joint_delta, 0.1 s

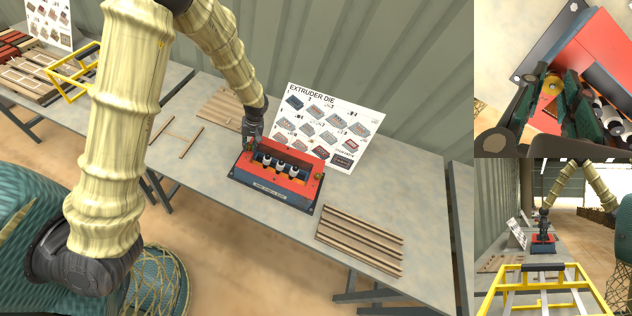R joints 147 8 -24 116 13 -30 -45, 610 -468 134, 1 -1 -100, 17 -99 1, 25. Torso joints 650. Base. Camera 28 -498 863, 57 8 -82, 21 -98 5

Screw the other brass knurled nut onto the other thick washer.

R473449466498616476679475 B500500500
